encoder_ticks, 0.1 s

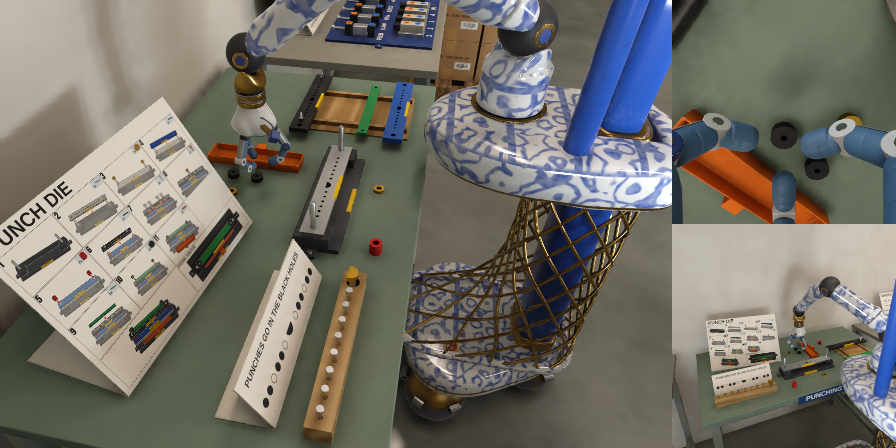R joints -34 55 -24 81 27 49 -13, 580 180 880, 0 0 -100, 97 26 0, 33, tips 0 -28 134, 19 11 131, -19 11 131. Torso joints 594. Base. Camera 227 1063 1530, 15 -73 -66, -98 -20 0
1658,2678,1772,2969,2351,2607,1896,33,0,-28,134,19,11,131,-19,11,131,594,0,0,2048

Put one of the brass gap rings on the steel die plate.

1665,2719,1776,2886,2344,2642,1907,35,0,-26,133,21,13,132,-21,13,133,594,0,0,2048
